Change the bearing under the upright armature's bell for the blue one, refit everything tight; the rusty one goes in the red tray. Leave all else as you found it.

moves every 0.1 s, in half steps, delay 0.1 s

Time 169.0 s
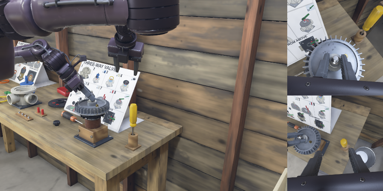C520 R487562480500584554597512480056e501504370 L451600511563576516525500403023e332562508

L497518499
L497510499
L497500499
L497494499
L497492499
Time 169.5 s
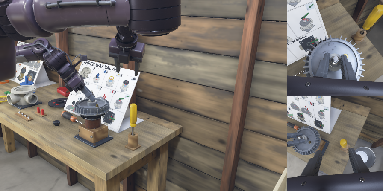C520 R488562480500584554597512480056e501504370 L451600512561578515524500403023e333562509

hold
hold
hold
L497492499500500500525
hold
hold
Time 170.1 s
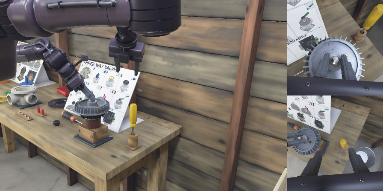C520 R487562480500584554597512480056e501504370 L451600512560578515525500403023e334561509

hold
hold
hold
hold
hold
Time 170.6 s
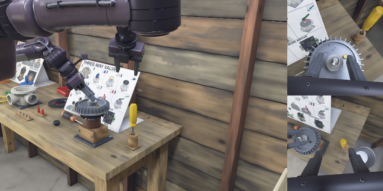C520 R487562480500584554597512480056e501504370 L451599511561578515524500403048e334561509

L497496499
L496474500e508502499
L490450502500498500500
L461436515500490500500
L428432531501482497500
